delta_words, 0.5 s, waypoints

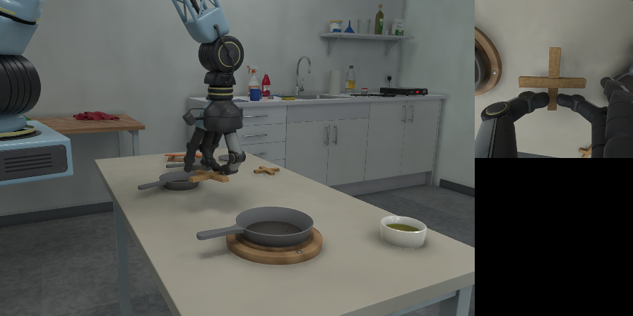R -42 246 935, -2 100 2, -64 -3 77, 10, tips 0 -20 158, 30 95 176, 0 14 160, -30 108 170. Camera 336, 0 22 98, 100 -1 0

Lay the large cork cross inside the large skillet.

R right 115 down 2 near 158 tipnear 1 tipright 1 close 10t500505497i500500500m500492495r500500500
